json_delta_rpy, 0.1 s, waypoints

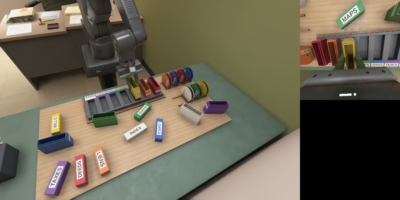R 445 67 103, 7 12 -99, 3 -99 -11, 31. Base. Camera 942 -90 575, -59 31 -75, 42 91 4

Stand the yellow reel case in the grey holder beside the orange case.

{"arm": {"position": {"x": 0.0, "y": 0.0, "z": -6.0}, "rotation": {"roll": 0.2, "pitch": -0.2, "yaw": 0.2}, "grip": 0.26}, "base": {"forward": 0.5, "left": 0.2, "turn_left": 0.0}}
